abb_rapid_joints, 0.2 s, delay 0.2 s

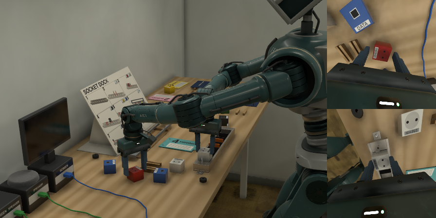R joints 67 3 -90 94 -113 91 1, 353 72 69, 1 -1 -100, 100 0 1, 43. L joints 74 35 -91 66 82 -75 2, 559 252 39, 0 0 -100, 51 86 0, 66. Torso joints 430. Base. Camera -93 1558 757, 36 -88 -32, -93 -37 -2
T_ROB_R: MoveAbsJ [67.0,3.2,-89.9,93.7,-113.3,90.7,0.6], vmax, fine, tool0;
T_ROB_R: g_MoveTo 43.1;
T_ROB_L: MoveAbsJ [73.6,34.8,-91.4,66.0,81.9,-75.0,2.0], vmax, fine, tool0;
T_ROB_L: g_MoveTo 65.8;
Set_torso [429.5];
Set_base [0.0,0.0,0.0];

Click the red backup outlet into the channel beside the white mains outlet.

T_ROB_R: MoveAbsJ [66.8,3.2,-90.2,93.5,-113.5,90.3,0.5], vmax, fine, tool0;
T_ROB_R: g_MoveTo 33.4;
T_ROB_L: MoveAbsJ [73.7,34.9,-91.4,66.1,81.8,-75.0,2.0], vmax, fine, tool0;
Set_base [-0.2,0.0,0.0];
